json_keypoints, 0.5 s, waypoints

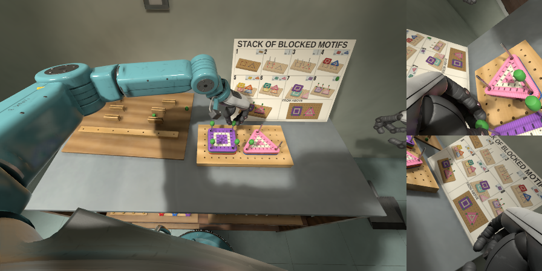R 556 -452 121, 8 9 -99, 71 69 12, 9, tips 18 30 107, 18 64 107, 7 43 74. L 524 0 102, 1 0 -100, -54 84 0, 8, tips 14 -35 124, 23 -59 125, 6 -57 125. Base. Head 14 55. Camera 158 17 520, 56 14 -82, 24 -97 0
{"right": {"points": [545.9, -462.7, 240.5, 545.5, -462.0, 119.7, 566.4, -441.7, 123.3], "thumb": [17.7, 29.5, 106.5], "index": [17.7, 64.4, 107.4], "middle": [6.6, 43.4, 73.9]}, "left": {"points": [523.9, 0.1, 222.3, 516.9, 11.9, 102.2, 532.1, -11.9, 102.3], "thumb": [13.7, -34.9, 123.8], "index": [23.4, -58.9, 125.3], "middle": [5.8, -57.4, 125.4]}, "base": [0.0, 0.0, 0.000], "head": [0.244, 0.960]}

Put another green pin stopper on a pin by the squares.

{"right": {"points": [546.1, -462.5, 240.6, 545.6, -461.8, 119.7, 566.6, -441.4, 123.3], "thumb": [17.6, 29.5, 106.6], "middle": [6.6, 43.7, 73.5]}, "left": {"points": [524.0, 0.1, 222.3, 515.8, 13.9, 102.2, 533.4, -13.8, 102.3], "thumb": [14.2, -32.5, 124.1], "index": [23.6, -61.2, 125.5], "middle": [5.8, -59.5, 125.5]}, "base": [0.0, 0.2, 0.000], "head": [0.243, 0.960]}
